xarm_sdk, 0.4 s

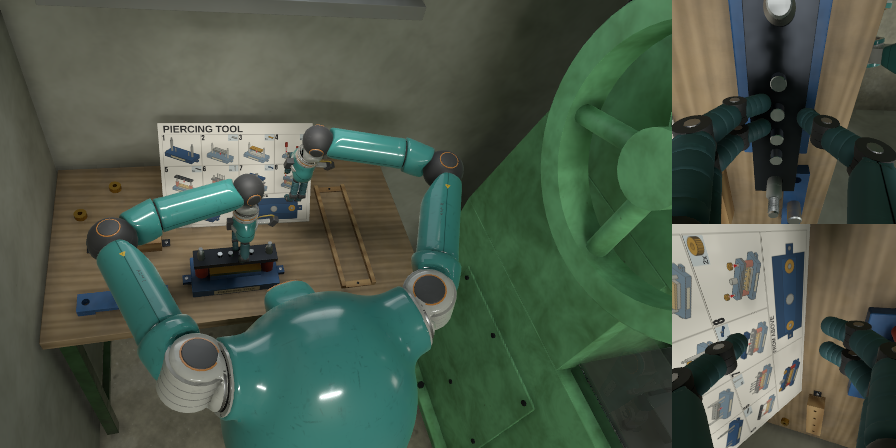R 526 -135 203, 33 7 -94, -93 16 -32, 60, tips 0 -39 145, 12 38 147, -12 38 146. L 396 36 121, -1 4 -100, -99 16 2, 21, tips 0 20 145, 12 -19 146, -12 -19 146. Base. Camera -326 287 1216, 52 -37 -77, -38 -91 18
right.set_servo_cartesian([526.5, -135.3, 203.0, -161.5, 6.6, -97.7])
right.set_gripper_position(407)
right.move_thumb(0.0, -39.3, 145.3)
right.move_index(11.5, 38.1, 146.6)
right.move_middle(-11.5, 38.0, 146.4)
left.set_servo_cartesian([396.2, 35.9, 121.5, 178.9, 2.0, -99.2])
left.set_gripper_position(143)
left.move_thumb(0.0, 19.7, 145.4)
left.move_index(11.5, -18.8, 146.4)
left.move_middle(-11.5, -18.5, 146.1)
base.move(0.0, 0.0, 0.0)

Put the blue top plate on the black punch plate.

right.set_servo_cartesian([526.6, -135.4, 203.0, -161.5, 6.6, -97.7])
right.set_gripper_position(412)
right.move_thumb(0.0, -39.6, 145.3)
right.move_index(11.5, 38.8, 146.6)
right.move_middle(-11.5, 38.8, 146.4)
left.set_servo_cartesian([396.2, 35.9, 128.5, 178.8, 2.0, -99.2])
left.set_gripper_position(285)
left.move_thumb(0.0, 33.6, 145.3)
left.move_index(11.5, -32.6, 146.4)
left.move_middle(-11.5, -32.7, 146.3)
